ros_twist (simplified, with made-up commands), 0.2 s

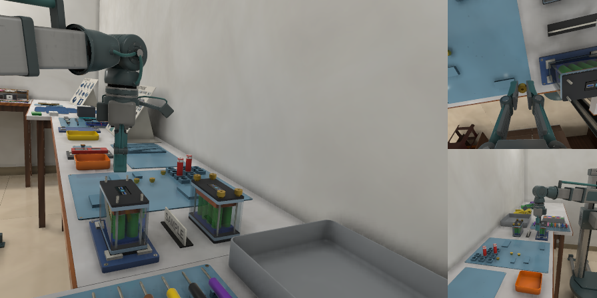R 348 -518 911, 0 0 -100, -99 17 0, 14. Base. Camera -307 -379 1086, 84 -50 -19, -50 -86 9

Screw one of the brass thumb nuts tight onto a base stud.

twist: {linear: {x: -0.166, y: 0.085, z: 0.077}, angular: {x: 0.00, y: -0.01, z: 0.55}}
gripper: {position: 0.000}
cmd_vel: {linear: {x: 0.000, y: 0.000}, angular: {z: 0.00}}
